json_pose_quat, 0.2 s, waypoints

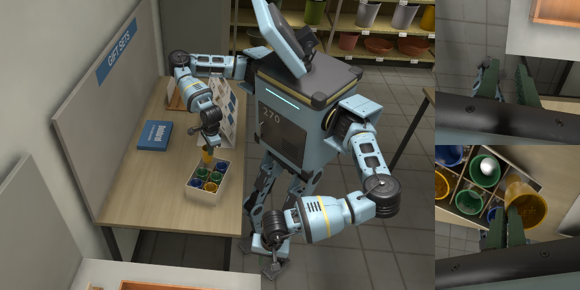R 319 -178 169, -1 -5 -100, -24 -97 6, 5. L 494 346 158, 0 0 -100, 63 -78 0, 24. Base. Camera 972 650 1162, -48 -57 -67, -78 63 2
{"right": {"position": [0.319, -0.178, 0.169], "rotation": [0.028, 0.992, -0.123, -0.003], "gripper": 0.005}, "left": {"position": [0.494, 0.346, 0.158], "rotation": [0.000, -0.943, -0.333, 0.000], "gripper": 0.024}, "base": [0.000, 0.000, 0.000]}

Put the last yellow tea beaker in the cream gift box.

{"right": {"position": [0.319, -0.177, 0.137], "rotation": [0.030, 0.992, -0.123, -0.004], "gripper": 0.000}}
